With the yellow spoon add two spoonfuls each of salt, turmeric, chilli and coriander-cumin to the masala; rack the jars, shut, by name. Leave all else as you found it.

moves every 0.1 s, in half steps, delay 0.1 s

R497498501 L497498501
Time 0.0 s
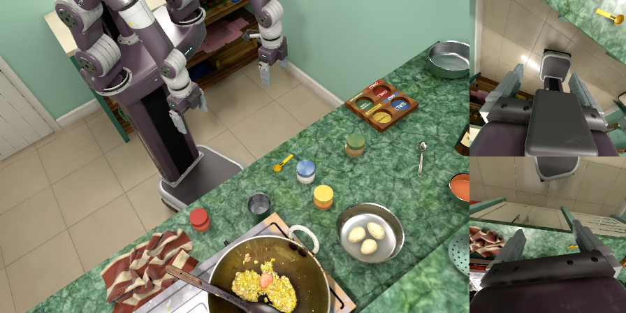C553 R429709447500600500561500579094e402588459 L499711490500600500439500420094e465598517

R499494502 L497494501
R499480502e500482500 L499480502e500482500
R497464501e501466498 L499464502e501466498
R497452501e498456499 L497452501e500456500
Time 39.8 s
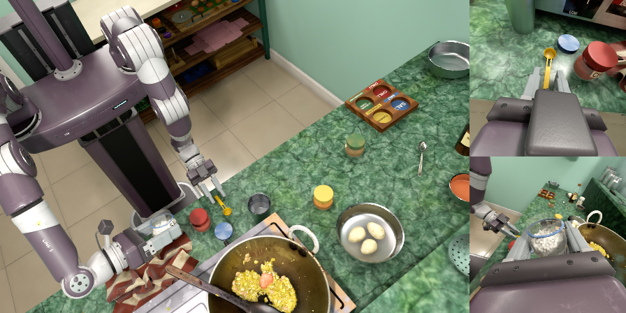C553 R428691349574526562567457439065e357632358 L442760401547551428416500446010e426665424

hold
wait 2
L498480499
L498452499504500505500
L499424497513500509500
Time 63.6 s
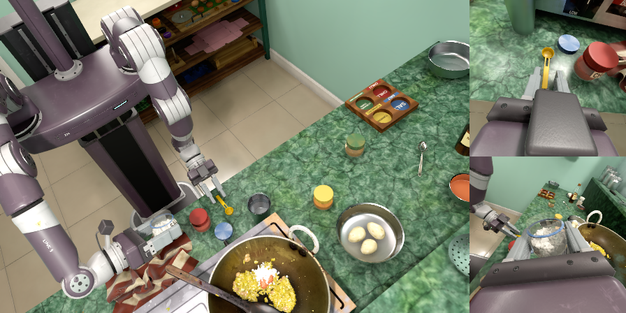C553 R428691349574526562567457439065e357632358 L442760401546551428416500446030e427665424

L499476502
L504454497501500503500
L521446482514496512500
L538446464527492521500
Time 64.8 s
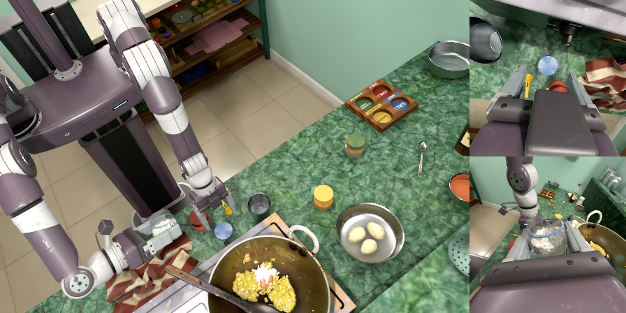C553 R428691349574526562567457439065e357632358 L447743373507599487418498442082e430622406

L494560503528496515500
L497542505511498506500
L498520504502500501500
L496504503
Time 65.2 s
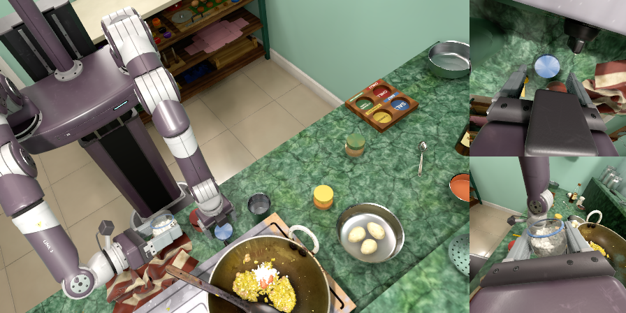C553 R428691349574526562567458439065e357632358 L446753373500600500419500441082e431634403

hold
hold
hold
L501518503
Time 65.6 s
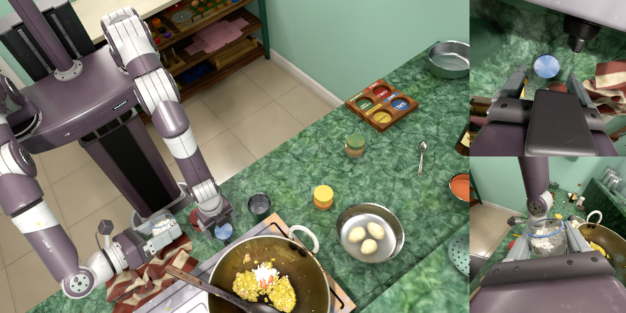C553 R428691349574526562567457439065e357632358 L446753373500600500419500441082e431634403

L501538503
L501542503
L499536502
L498522504
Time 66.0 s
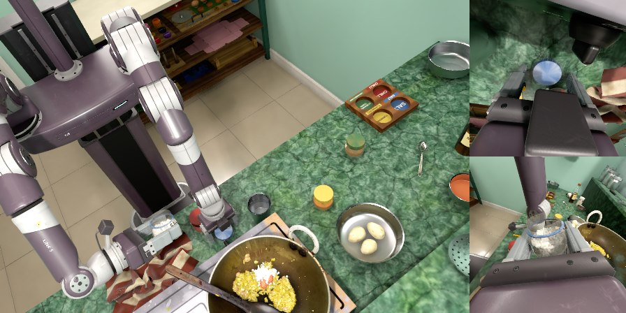C553 R428691349574526562567458439065e357632358 L446762373500600500419500441082e431642403

hold
hold
L499498502500500500468
hold
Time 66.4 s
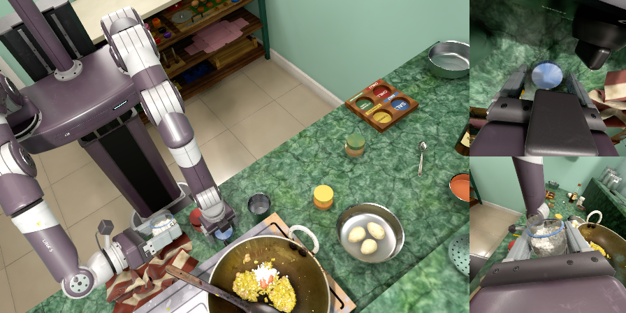C553 R428691349574526562567457439065e357632358 L446763373500600500419500441076e431643403

hold
hold
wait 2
R491510516511500501500 L499474502500498500490
R484524530523500503500 L499444502500492500500
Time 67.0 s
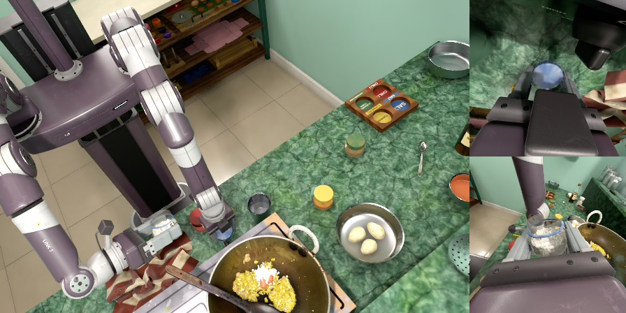C553 R428691349574526562567457439065e357632358 L446763373500600500419500441057e431643403

R480530537528500506500 L498414504500468500500
R481532535528500506500 L499394502500442500500
R485536535528500506500 L498384504501424503500
R492542532529500505500 L498382504501412503500
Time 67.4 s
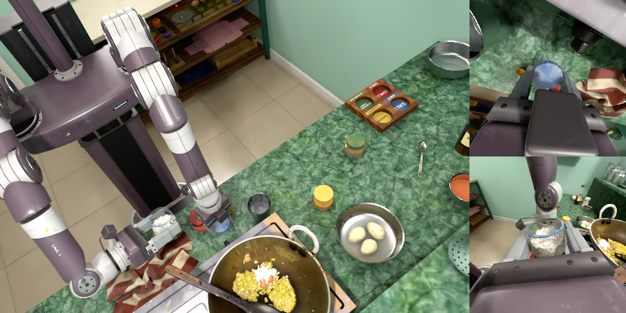C553 R424698355573517567568473432065e356639358 L446746373501600499436500423057e430626404

R500548530529502505500 L500382504501408503500
R504550527528502506500 L497384501502408501500
R505544523524500506500 L488384498502410501500
R504534518519500503500 L473386495501414503500
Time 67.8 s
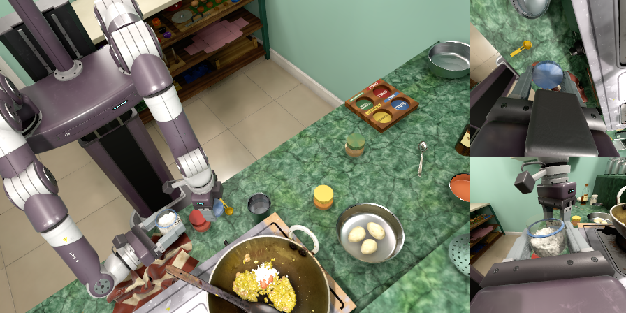C553 R424709362572503569569494428065e358657359 L446717373501600499506499400057e426600411

R501518510511502501500 L450400482501420503500
L430416469502424501500
R497498501 L418430458502430501500
L416448454501432503500
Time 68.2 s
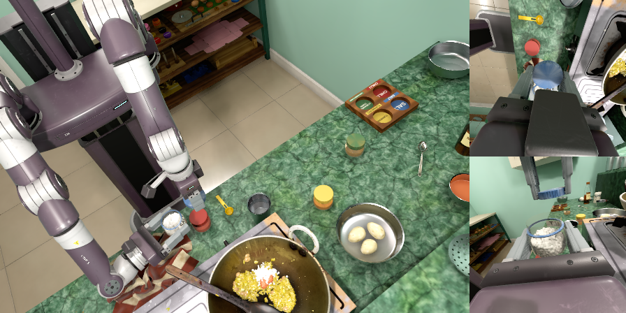C553 R425713364572500569569500428065e358661360 L434697368501600500561499421057e416588414

L430490462499424502500
L450532475499420502500
L475550487499436502500
L492550498499460502500
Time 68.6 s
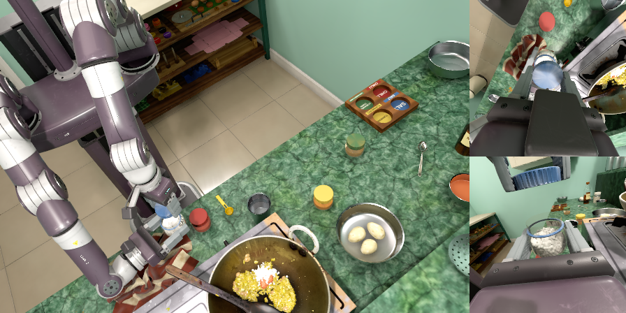C553 R424713363572500569569500428065e358661360 L422696360500600500591500460057e410591410

L498530504497482501500
L500508504
hold
hold
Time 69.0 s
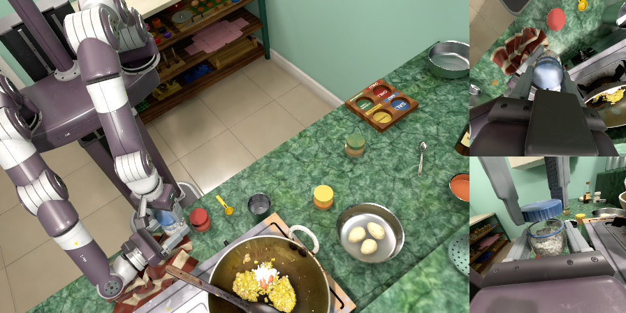C553 R424713363572500569569500428065e358661360 L421703360500600499597500477057e410595408

hold
hold
hold
L499506502
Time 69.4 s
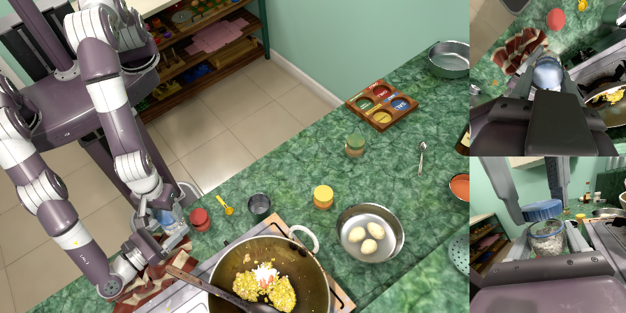C553 R424713363572500569569500428065e358661360 L421703360500600499597500477057e411595408

L499514502
L499516502
L499512502
L499508502500498500500
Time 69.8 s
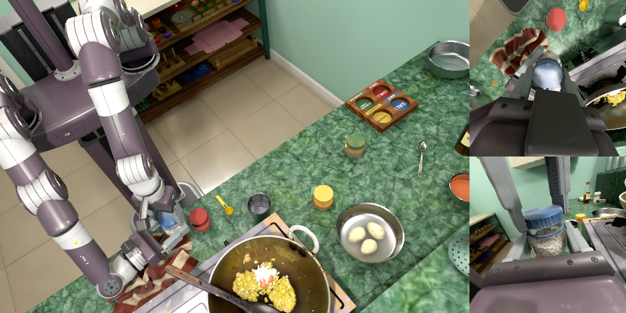C553 R424713363572500569569500428065e358661360 L421706360500600500597500477057e411597406

L499504502500502500500
L499502502500516500500
L499502502500534500500
L499502502500558500500
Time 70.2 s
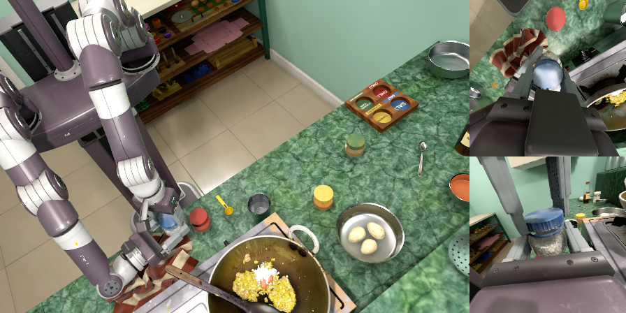C553 R424713363573500569569500427065e358661360 L421707359500600500595500469057e411597406

L499502502500582500500
L499504502500600500500
L499502502500608500500
L501502503500612500500
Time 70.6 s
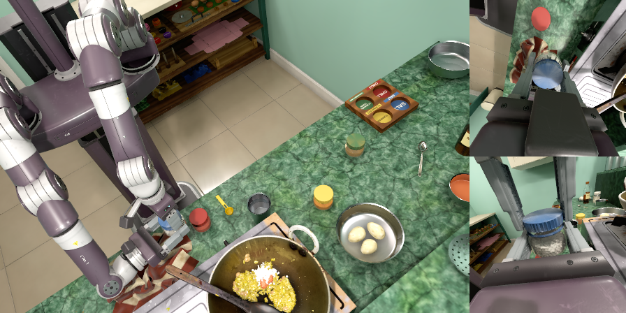C553 R424713363573500569569500427065e358661360 L421707359500600500566500425057e411598406

L501502503500614500500
L499502502500614500500
L499502502500612500500
L499502502500612500500
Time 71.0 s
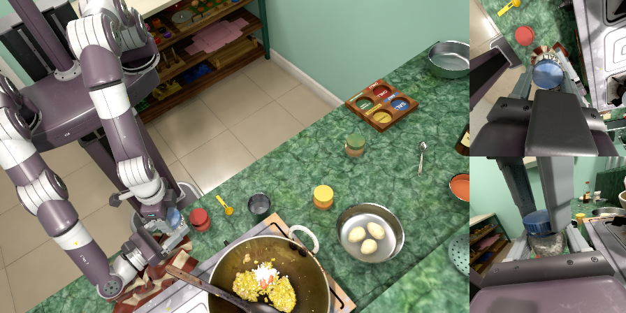C553 R424713363573500569569501427065e358661360 L421707360500600500477500403057e411598406

L499502502500614500500
L499502502500614500500
L499502502500612500500
L499502502500612500500
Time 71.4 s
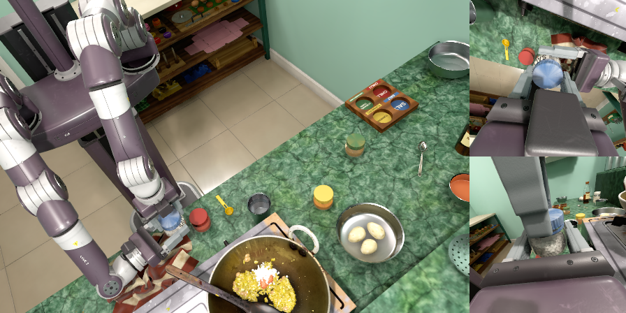C553 R424713363573499569569501427065e357661360 L421707360500600500412500453057e411598406

L499502502500614500500
L499502502500614500500
L499502502500612500500
L499502502500612500500
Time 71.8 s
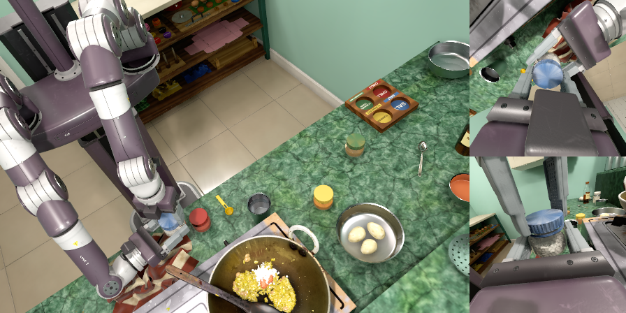C553 R424713363573499569569501427065e357661360 L421707360500600500406500535057e411598406

L499502502500612500500
L499502502500614500500
L499502502500612500500
L499502502500600500500
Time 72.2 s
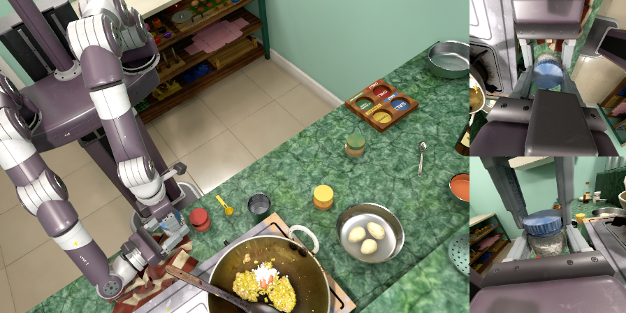C553 R424713363573499569569500427065e357661360 L421707360500600500465500594057e411598406

L498500504500586500500
L498500504500568500500
L496500503500554500500
L496500503500544500500
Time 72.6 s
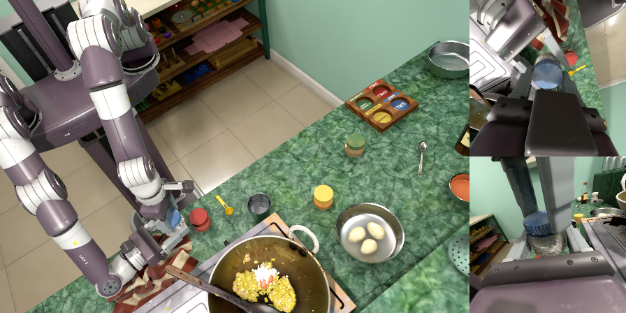C553 R424713363574499567567500426065e357660360 L421707359500600500515500599057e411598406

L498500504500534500500
L498500504500522500500
L497500505502516501500
L497500505
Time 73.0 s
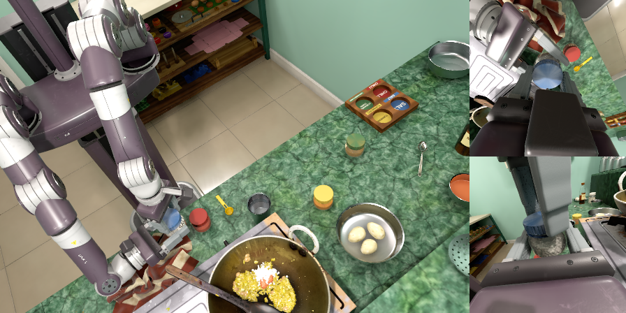C553 R425713363576500565565500424065e357660360 L421707359500600499532500595057e411598406

hold
R498496508500488500521
hold
hold
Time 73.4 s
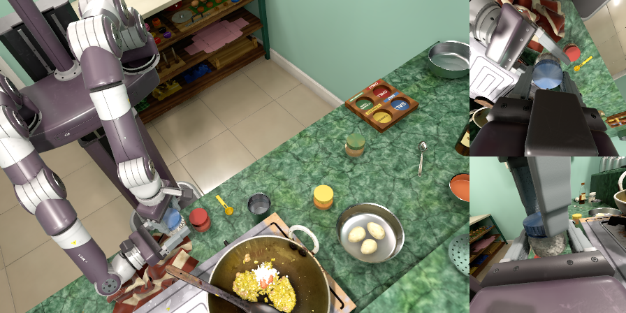C553 R425713363574500567567500426086e357660360 L421708360500600500537500593057e411599406

hold
R495498502 L502498505
R479498484 L510502528498496499500
R457498465 L519508553498490499500
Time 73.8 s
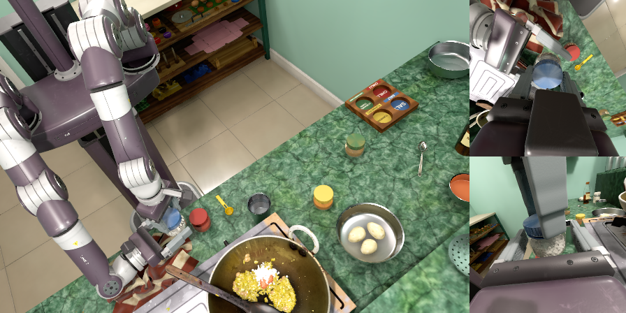C553 R424713363572500569569500428086e358661360 L421708360500600500537500593057e411598406

R434494453499502502500 L529512581500484500500
R416490450499504502500 L538518602502480501500
R404482466500508500500 L547520610502476501500
R398476486500512500500 L556522607501474498500
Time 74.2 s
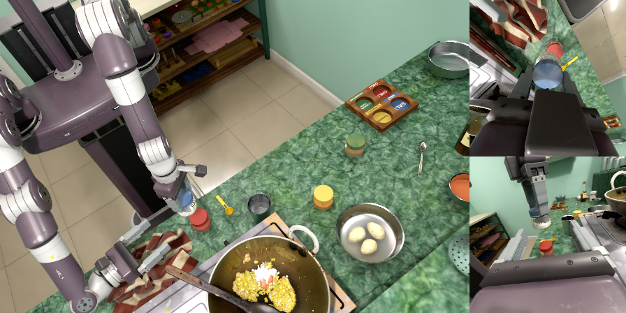C553 R408712352574500567567500426086e349661355 L428712379499600500525501597057e416594412

R396472498500514500500 L567524598501468498500
R397470501500514500500 L580526587503462499500
R399470502500512500500 L590526578503460499500
R404472500500512500500 L595526572501460498500
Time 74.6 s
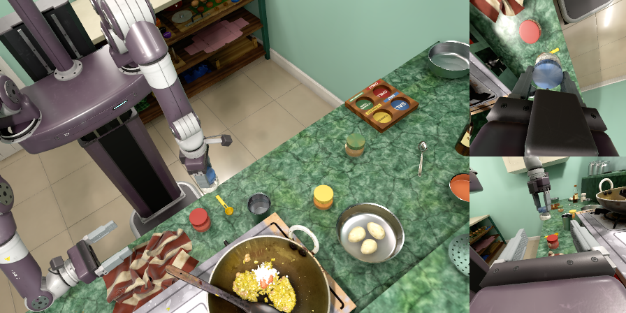C553 R383706350582500557557500418086e329646351 L446718401499600500496500600057e432595421

R424478502500508500500 L598526571501458498500
R450484505500504500500 L598526571501458498500
R476492503500502500500 L598526571501460498500
R494496503 L598528571501462498500
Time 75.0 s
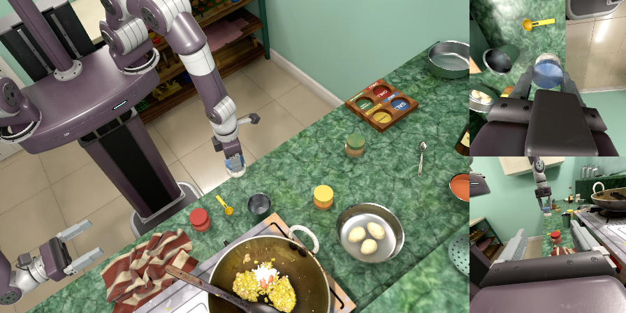C553 R371702350585500552552500415086e320642351 L467724417499600500466500594057e448601431

L599528569501464498500
L601526570501464498500e564536550
L598526571501466498500e560540553
L598526571501468498500e554544552
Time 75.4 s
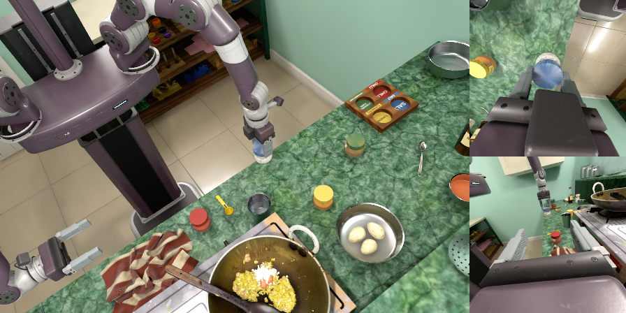C553 R371702350585500552552500415086e320642351 L488731432499600500442500582057e462609443

L598526571501470498500
L599524569501472498500
L597526569501474498500
L594530567502478496500
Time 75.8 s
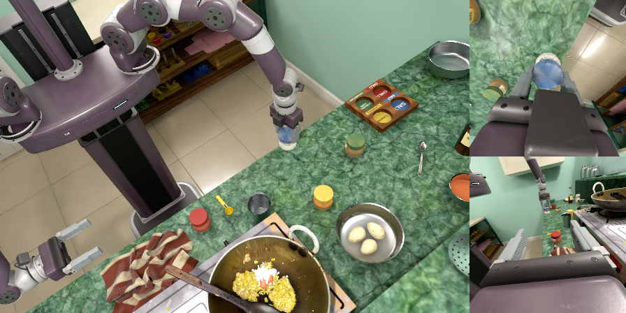C553 R371702350585500552552500415086e320642351 L506736445498600500428499569057e469618452

L570548552500484496500
L544562533499490497500
L522554514
L507538504501498498521
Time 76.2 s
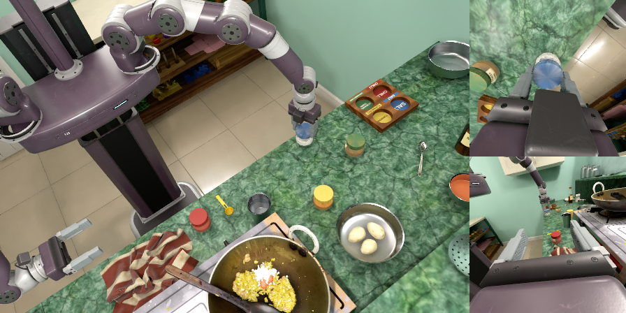C553 R372702350585501552552500415086e320642351 L519749455499600499421500561057e475638461

L500518500
hold
L497498501
hold
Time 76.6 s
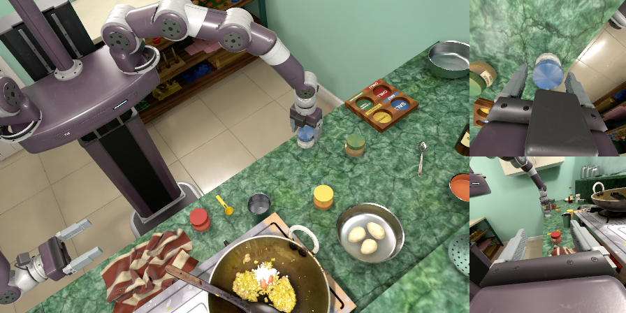C553 R371702350585500553553500415086e320642351 L519751455499600500420500561078e475641461

hold
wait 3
R496500500 L497496501
hold
R496498498
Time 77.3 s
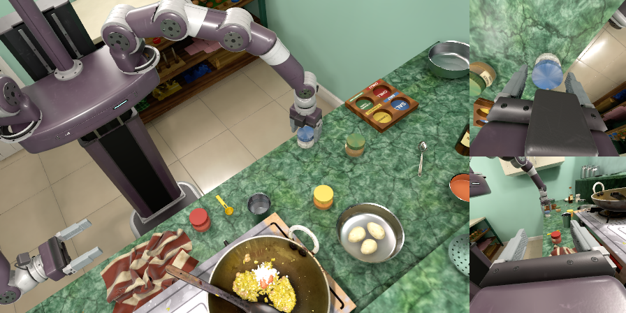C553 R371703350585500553553500415086e320642351 L519751455500600500420500561078e475641461

hold
hold
L496474498501498498500
L491450491499492497500
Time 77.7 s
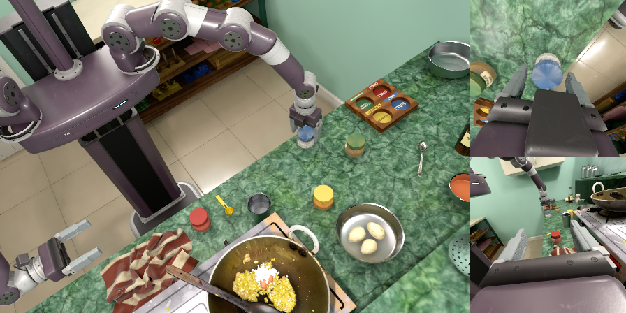C553 R371702350585500553553500415086e320642351 L519751455499600500420500560078e475638461

L473448458496468491500
L455458423492440485500
L454466400486424483500
R497500501 L466472391481418485504
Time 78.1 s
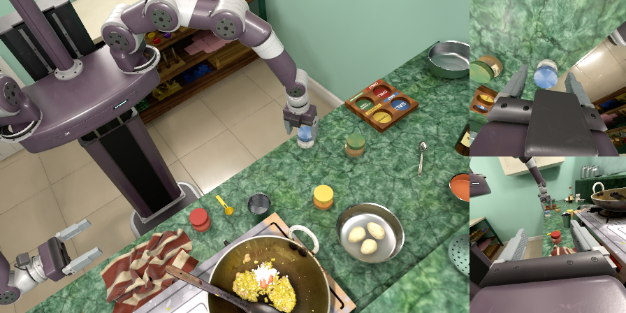C553 R371702350585500553553500415086e320642351 L513741443509600498406509532078e470624451

L496480386475416487500
L526486385470414488500
L544490385464414492500
L552492387460416494500
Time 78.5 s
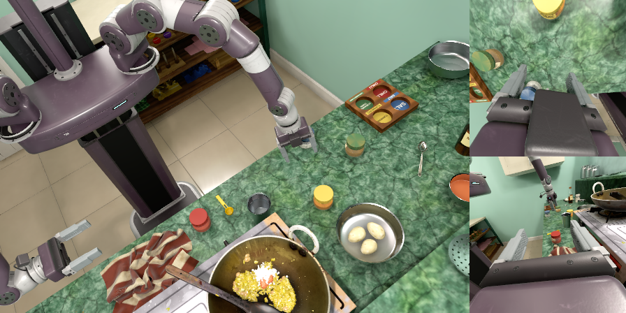C553 R371703350585500553553500415086e320642351 L515737418524597490408519467082e466624439

L553492390459420496500
L549494397460426499500
L532508429470448500500
L517520464484474500500
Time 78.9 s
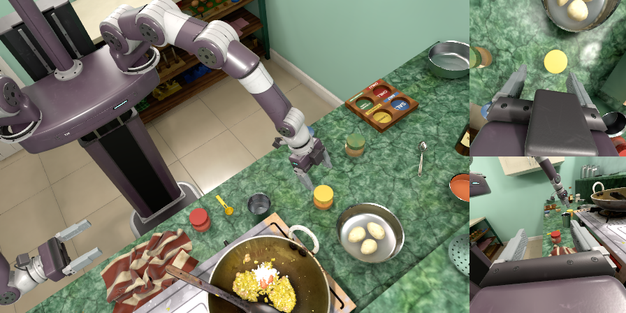C553 R371703350585500552552500415086e320642351 L525736398534592481438506421082e465632432

L507516488491490500500
hold
hold
hold
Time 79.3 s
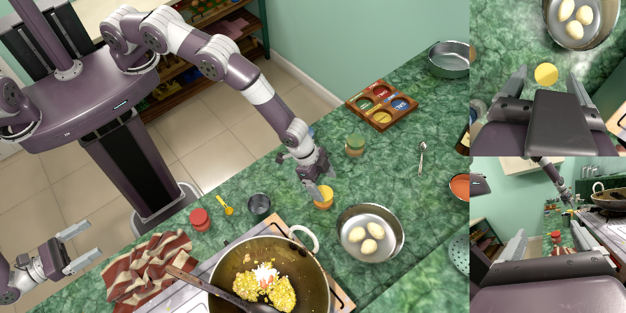C553 R371703350585500553553500415086e320642351 L528740393536591478449500414082e464638431

hold
L497512501
L497526501
L496534503
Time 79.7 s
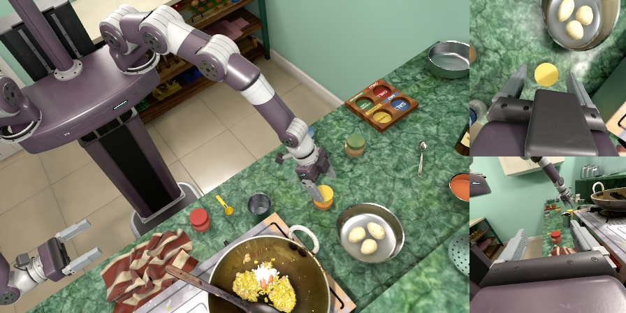C553 R371703350585500553553500415086e320642351 L527742393536591478449500414082e464641431

L496536503
L496532503
L496524503
L496512503
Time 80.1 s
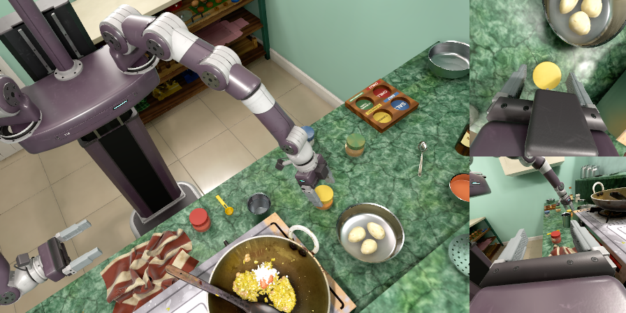C553 R371703350585500553553500415086e320642351 L527749393536591478449500414082e464648431

hold
hold
L499498502500500500468
hold
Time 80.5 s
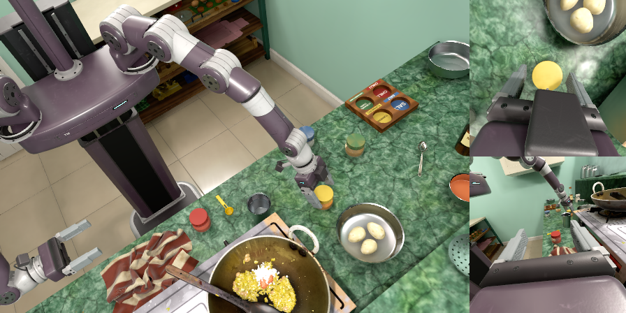C553 R371703350585500553553500415086e320642351 L527751393536591478449500414069e464649431

hold
hold
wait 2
L499470502500500500490
L496442503
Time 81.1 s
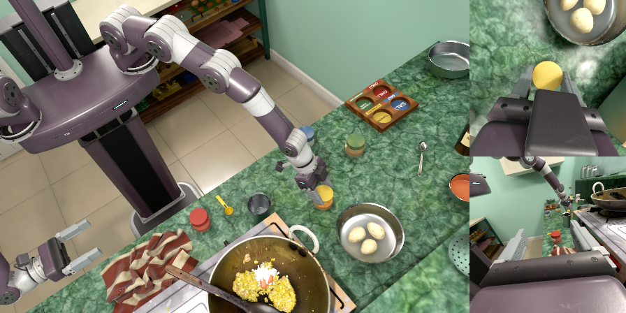C553 R371703350585500553553500415086e320642351 L527750393536591478449500414057e464649431

L485416503500502500500
L466404504500504500500
L435412506500506500500
L406430506502510501500
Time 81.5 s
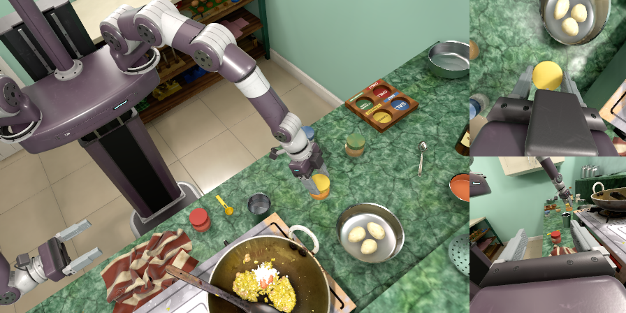C553 R371703350585500553553500415086e320642351 L520730394536590477446500416057e461623430

L391444500502514501500
L387452491502516501500
L385462477501518503500
L384472462499522502500
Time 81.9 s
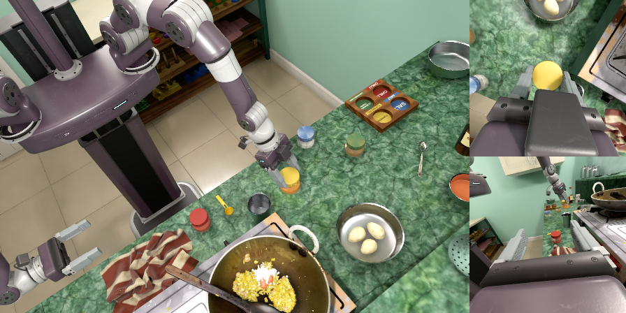C553 R371703350585500553553500415086e320642351 L496720392533590473437500422057e450606428

L383478455500526500500
R504500502 L383480452500528500500
R524504502500496500500 L383480452499530502500
R549510502500492500500 L385480451499530502500
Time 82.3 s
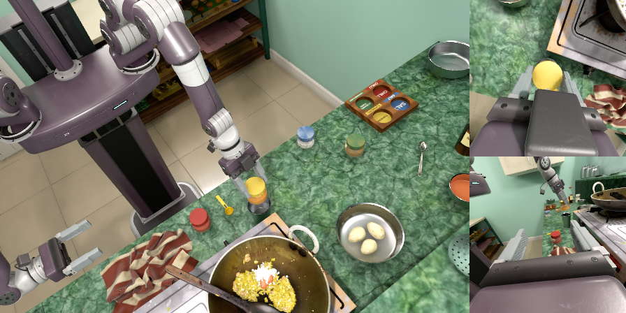C553 R373703350584500554554500416086e322643351 L471716381528590467423501436057e437599422

R576518503498490499500 L385480451499532502500
R594524503498488499500 L385480451499532502500
R603526503500486500500 L384480453501532503500
R603526503500486500500 L384480453499532502500
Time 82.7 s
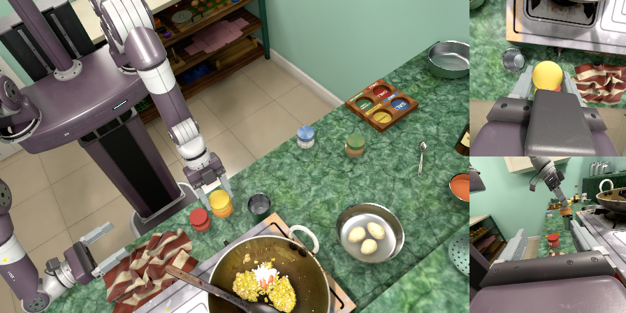C553 R389707350579500561561500421086e332649351 L450712372520591463412501453057e427596418

R602524505500488500500 L386480454500532500500
R600522513500490500500 L391480457500530500500
R593514534500494500500 L412484466499524502500
R581506553499498502500 L437488477499516502500
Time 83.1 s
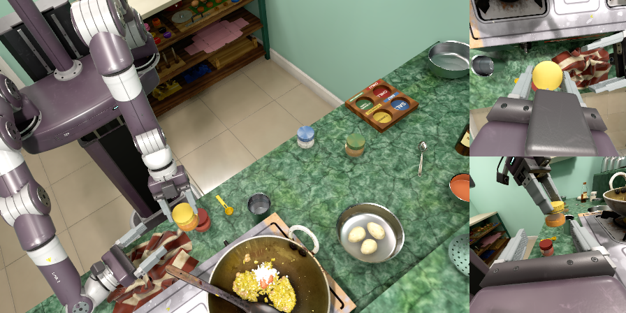C553 R413713353572499569569500428086e350664356 L426708361511591459403501475057e411592413

R559500550 L467492489499510502500
R537498536 L488496498
R519500519
hold
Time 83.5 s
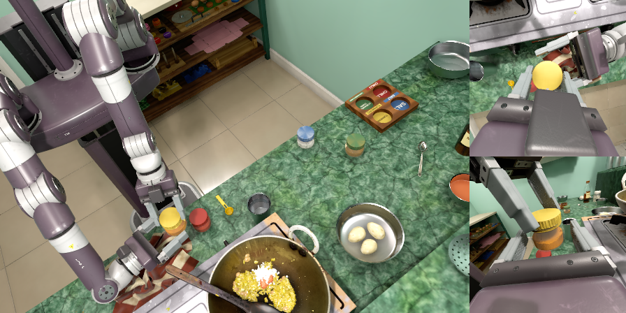C553 R422713361572500569569500428086e356662359 L422708359509591459402500479057e409592413

R499498502
hold
hold
hold
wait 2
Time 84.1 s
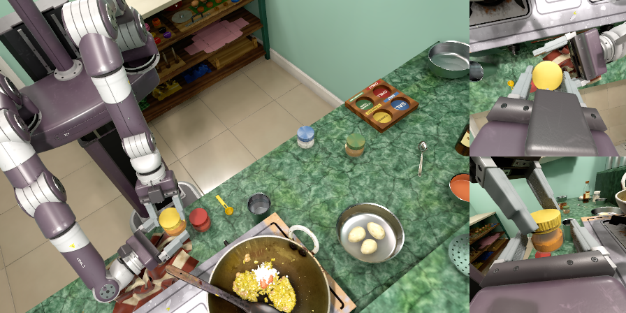C553 R423713361572500569569500428086e356662359 L421708359509591459402500479057e409592413

R500498504 L501498503
hold
hold
hold
R508500511
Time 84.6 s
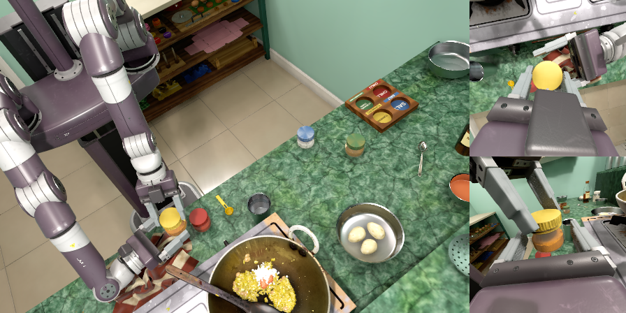C553 R423713361572500569569500428086e356662359 L422708359509591459402500479057e410592413

R513502518
R508502515
hold
hold
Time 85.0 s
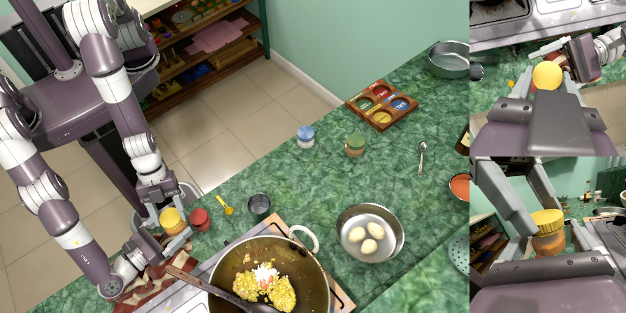C553 R425714364572500569569500428086e357662361 L422708359509591459402500479057e410592413

R499498502500500500469
hold
hold
hold
